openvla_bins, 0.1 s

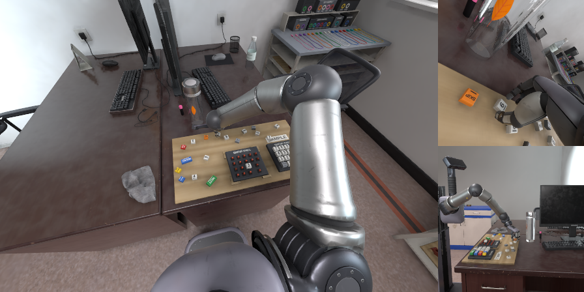R -5 -68 703, 0 57 82, 17 -81 56, 17, tips 13 18 105, 13 59 106, 5 37 62, -9 34 55. Base. Camera 572, 0 -57 -82

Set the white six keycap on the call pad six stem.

128 128 129 128 128 128 31 128 129 128 128 126 128 128 128 128 128 128 128 128 128 128
